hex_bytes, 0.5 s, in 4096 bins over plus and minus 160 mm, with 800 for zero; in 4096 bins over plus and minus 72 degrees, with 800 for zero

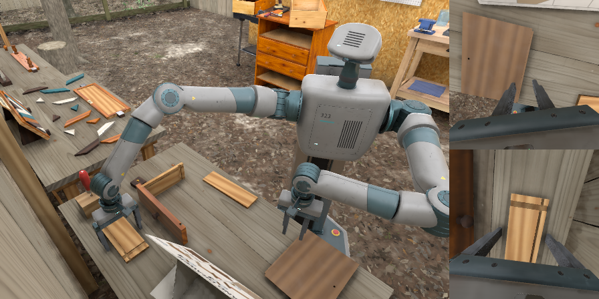R -372 897 626, 0 100 0, -71 0 -70, 120. L 233 829 590, 0 100 0, -91 0 42, 45. Base. Camera 911, 0 62 79, 100 0 0

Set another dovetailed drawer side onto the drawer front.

8047FD7FD8048018006EB800800800800800800A4F800800800
